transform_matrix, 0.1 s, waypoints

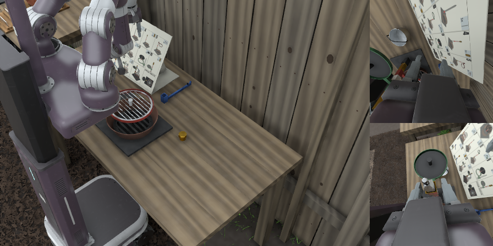R 277 139 295, 0 73 -69, 100 -1 -1, 50. L 489 221 270, -1 -2 -100, 87 -50 1, 50. Base. Camera -440 -1177 1427, 46 51 -73, 74 -67 0
right matrix: 0.012 1.000 -0.002 0.277 0.688 -0.007 0.725 0.139 0.725 -0.010 -0.688 0.295; gripper: 0.050
left matrix: 0.501 0.866 -0.005 0.489 0.865 -0.501 -0.024 0.221 -0.023 0.008 -1.000 0.270; gripper: 0.050
base: 0.000 0.000 0.000

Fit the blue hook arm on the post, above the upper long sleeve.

right matrix: 0.015 1.000 0.002 0.278 0.686 -0.012 0.728 0.096 0.728 -0.010 -0.686 0.311
left matrix: 0.498 0.867 -0.015 0.489 0.867 -0.498 -0.021 0.222 -0.026 -0.002 -1.000 0.270
base: 0.001 0.000 0.000
